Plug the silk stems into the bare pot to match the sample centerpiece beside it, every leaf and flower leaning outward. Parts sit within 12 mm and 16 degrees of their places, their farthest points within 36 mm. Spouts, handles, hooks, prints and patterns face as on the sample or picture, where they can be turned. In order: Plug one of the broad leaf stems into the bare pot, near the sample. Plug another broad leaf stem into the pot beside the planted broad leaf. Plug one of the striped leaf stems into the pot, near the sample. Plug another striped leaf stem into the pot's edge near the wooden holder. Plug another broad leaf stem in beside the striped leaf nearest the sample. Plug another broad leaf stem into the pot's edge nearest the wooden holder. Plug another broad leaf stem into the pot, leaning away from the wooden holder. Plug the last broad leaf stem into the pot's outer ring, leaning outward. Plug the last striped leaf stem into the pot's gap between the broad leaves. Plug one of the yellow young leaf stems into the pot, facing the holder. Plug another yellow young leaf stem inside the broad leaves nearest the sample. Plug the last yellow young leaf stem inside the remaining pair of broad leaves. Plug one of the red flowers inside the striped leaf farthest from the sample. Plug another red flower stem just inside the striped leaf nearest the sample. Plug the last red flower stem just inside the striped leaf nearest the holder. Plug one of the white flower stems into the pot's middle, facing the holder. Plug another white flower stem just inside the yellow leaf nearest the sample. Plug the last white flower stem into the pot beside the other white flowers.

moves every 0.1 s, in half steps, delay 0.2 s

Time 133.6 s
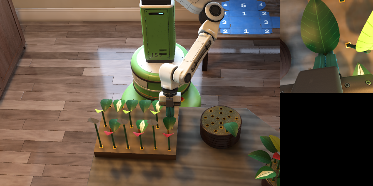C544 R499870581496594466401501512006e552785658

R531440486498506501500
R553446476498510501500
R571452471498514501500
R581460465498518501500
R592466463498520501500
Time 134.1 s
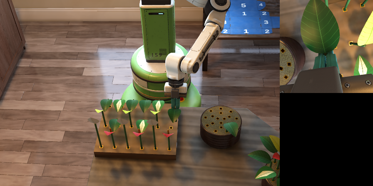C544 R506854577494594465402500518006e559774659

R595474461496520500500e514476513
R597480460496520500500
R593484460497520499500
R586492464498520501500
R574498469496516500500
